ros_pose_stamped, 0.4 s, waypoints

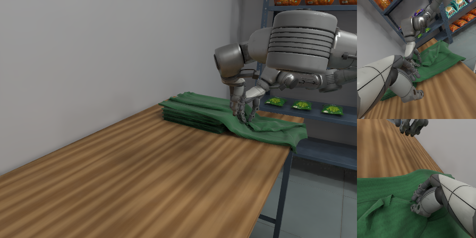R 631 -39 42, 2 3 -100, 70 71 3, 10, tips 16 37 135, 25 63 135, 6 64 135, -11 63 131. L 595 165 154, 2 -7 -100, -20 98 -7, 35, tips 14 -25 134, 25 -76 136, 7 -76 136, -11 -77 131. Base. Camera 234 1051 475, 53 -76 -36, -82 -57 0
right_pose: {position: {x: 0.6311, y: -0.0394, z: 0.0417}, orientation: {x: 0.378, y: 0.926, z: 0.016, w: 0.006}}
right_gripper: {position: 0.0103}
right_thumb: {thumb_x: 0.0163, thumb_y: 0.0372, thumb_z: 0.1345}
right_index: {index_x: 0.0248, index_y: 0.0634, index_z: 0.1352}
right_middle: {middle_x: 0.0065, middle_y: 0.0641, middle_z: 0.1351}
right_ring: {ring_x: -0.0113, ring_y: 0.0635, ring_z: 0.1313}
left_pose: {position: {x: 0.5952, y: 0.1651, z: 0.1535}, orientation: {x: -0.099, y: 0.994, z: -0.034, w: 0.004}}
left_gripper: {position: 0.0351}
left_thumb: {thumb_x: 0.0144, thumb_y: -0.0251, thumb_z: 0.1343}
left_index: {index_x: 0.0251, index_y: -0.0764, index_z: 0.1358}
left_middle: {middle_x: 0.0067, middle_y: -0.0764, middle_z: 0.1356}
left_ring: {ring_x: -0.0113, ring_y: -0.0771, ring_z: 0.1315}
base: {forward: 0.0000, left: 0.0000, turn_left: 0.000}

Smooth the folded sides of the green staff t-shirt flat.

right_pose: {position: {x: 0.6311, y: -0.0394, z: 0.0567}, orientation: {x: 0.378, y: 0.926, z: 0.016, w: 0.005}}
right_gripper: {position: 0.0115}
right_thumb: {thumb_x: 0.0158, thumb_y: 0.0364, thumb_z: 0.1343}
right_index: {index_x: 0.0247, index_y: 0.0639, index_z: 0.1357}
right_middle: {middle_x: 0.0065, middle_y: 0.0655, middle_z: 0.1344}
right_ring: {ring_x: -0.0114, ring_y: 0.0665, ring_z: 0.1320}
left_pose: {position: {x: 0.5950, y: 0.1642, z: 0.1541}, orientation: {x: -0.100, y: 0.994, z: -0.033, w: 0.004}}
left_gripper: {position: 0.0353}
left_thumb: {thumb_x: 0.0146, thumb_y: -0.0256, thumb_z: 0.1344}
left_index: {index_x: 0.0251, index_y: -0.0755, index_z: 0.1358}
left_middle: {middle_x: 0.0067, middle_y: -0.0756, middle_z: 0.1355}
left_ring: {ring_x: -0.0112, ring_y: -0.0759, ring_z: 0.1318}
base: {forward: 0.0001, left: 0.0000, turn_left: 0.000}
